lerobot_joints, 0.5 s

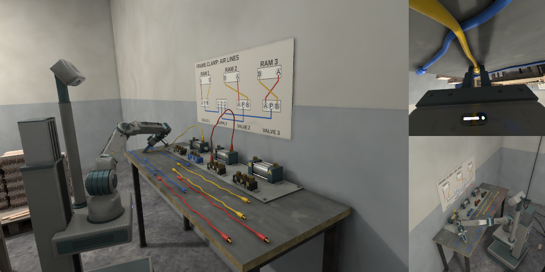R joints 101 -60 126 60 82 107 55, 274 598 16, -68 23 -70, -32 -95 0, 14. Torso joints 289. Base. Camera 242 -1088 429, 27 94 -20, 96 -29 -4
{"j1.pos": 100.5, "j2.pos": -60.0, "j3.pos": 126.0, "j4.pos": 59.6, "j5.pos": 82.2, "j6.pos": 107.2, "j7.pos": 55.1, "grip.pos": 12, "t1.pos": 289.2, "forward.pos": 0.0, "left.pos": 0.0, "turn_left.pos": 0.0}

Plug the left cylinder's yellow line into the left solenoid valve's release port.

{"j1.pos": 93.0, "j2.pos": -50.7, "j3.pos": 115.2, "j4.pos": 70.9, "j5.pos": 71.9, "j6.pos": 102.8, "j7.pos": 42.8, "grip.pos": 0, "t1.pos": 289.1, "forward.pos": 0.0, "left.pos": 0.0, "turn_left.pos": 0.0}
